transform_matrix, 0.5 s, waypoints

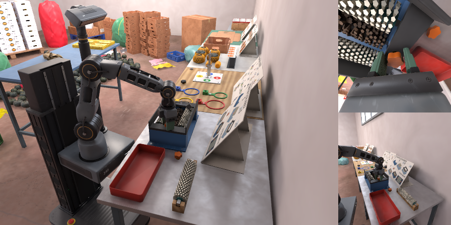R 408 188 114, -1 0 -100, 78 -62 0, 42. Base. Camera 907 -654 757, -44 74 -51, 87 50 -1
matrix: 0.625 0.781 -0.008 0.408 0.781 -0.625 -0.003 0.188 -0.007 -0.004 -1.000 0.114; gripper: 0.042
base: 0.000 0.000 0.000

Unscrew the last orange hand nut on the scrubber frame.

matrix: 0.544 0.839 -0.007 0.407 0.839 -0.544 -0.005 0.188 -0.008 -0.003 -1.000 0.115; gripper: 0.000
base: 0.000 0.000 0.001
